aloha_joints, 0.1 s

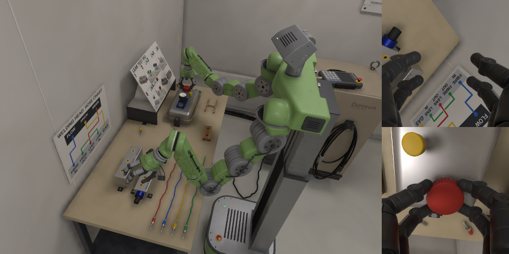R joints 33 50 9 55 119 150 75, 573 -515 120, 0 1 -100, 98 19 0, 30, tips 19 -23 146, 18 23 146, -18 23 146, -18 -24 146. L joints 22 33 -6 129 111 158 -46, 561 394 251, 60 24 -76, 51 62 60, 64, tips 18 40 147, 18 -40 147, -18 -39 146, -18 39 146. Torso joints 685. Base. Camera 236 1013 1136, 14 -74 -66, -97 -24 7
[0.392, 0.580, -0.099, 2.258, 1.940, 2.763, -0.811, 0.51, 0.018, 0.040, 0.147, 0.018, -0.040, 0.147, -0.018, -0.039, 0.146, -0.018, 0.039, 0.146, 0.577, 0.866, 0.157, 0.956, 2.072, 2.614, 1.302, 0.24, 0.019, -0.023, 0.146, 0.018, 0.023, 0.146, -0.018, 0.023, 0.146, -0.018, -0.024, 0.146, 0.685, 0.000, 0.000, 0.000]

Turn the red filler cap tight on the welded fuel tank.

[0.392, 0.579, -0.099, 2.258, 1.941, 2.763, -0.811, 0.51, 0.018, 0.040, 0.147, 0.018, -0.040, 0.147, -0.018, -0.039, 0.146, -0.018, 0.040, 0.146, 0.574, 0.886, 0.097, 1.010, 2.047, 2.636, 1.755, 0.12, 0.019, -0.008, 0.141, 0.018, 0.002, 0.138, -0.018, 0.003, 0.138, -0.018, -0.003, 0.139, 0.685, 0.000, 0.000, 0.000]
